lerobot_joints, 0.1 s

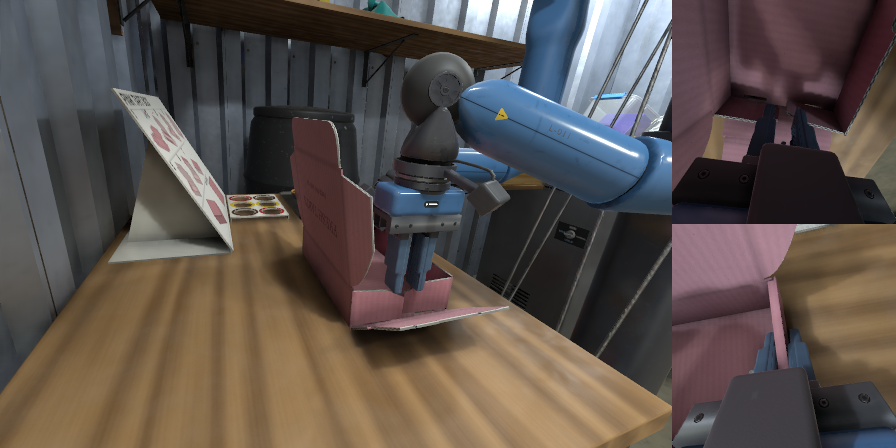R joints -16 -10 101 -9 -44 11, 524 -110 845, 74 10 -66, 15 -99 2, 14. L joints -15 10 99 0 -108 -66, 476 105 877, 1 0 -100, -99 -15 -1, 22. Torso joints 719. Base. Camera 645 437 1068, -20 -92 -32, -98 19 7
{"right_j1.pos": -16.5, "right_j2.pos": -9.9, "right_j3.pos": 101.4, "right_j4.pos": -9.3, "right_j5.pos": -43.7, "right_j6.pos": 11.2, "right_grip.pos": 15, "left_j1.pos": -15.5, "left_j2.pos": 10.0, "left_j3.pos": 98.6, "left_j4.pos": 0.1, "left_j5.pos": -108.1, "left_j6.pos": -66.1, "left_grip.pos": 23, "t1.pos": 718.9, "forward.pos": 0.0, "left.pos": 0.0, "turn_left.pos": 0.0}

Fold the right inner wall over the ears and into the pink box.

{"right_j1.pos": -16.1, "right_j2.pos": -9.3, "right_j3.pos": 97.6, "right_j4.pos": -9.9, "right_j5.pos": -39.6, "right_j6.pos": 11.9, "right_grip.pos": 14, "left_j1.pos": -15.4, "left_j2.pos": 10.3, "left_j3.pos": 97.5, "left_j4.pos": 0.2, "left_j5.pos": -108.0, "left_j6.pos": -66.3, "left_grip.pos": 24, "t1.pos": 717.2, "forward.pos": 0.0, "left.pos": 0.0, "turn_left.pos": 0.0}
